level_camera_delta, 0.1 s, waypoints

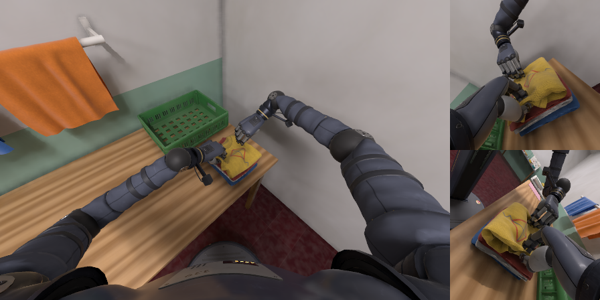R 87 524 460, -28 96 6, -71 -17 -68, 2, tips 15 42 122, 21 59 125, 3 59 125, -13 54 122, -27 56 109. L -22 525 359, 17 95 25, -70 30 -66, 1, tips 18 -42 122, 21 -59 125, 4 -58 125, -13 -54 122, -28 -56 109. Base. Head -3 52. Camera 623, 0 79 62, 100 0 0

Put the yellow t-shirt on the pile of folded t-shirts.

R495521509500500499499t502512495i500491497m500495498r500501500l500500500 L492522506500501500499t500489496i499511496m500505498r500500499l500500500 B500500500 E500500
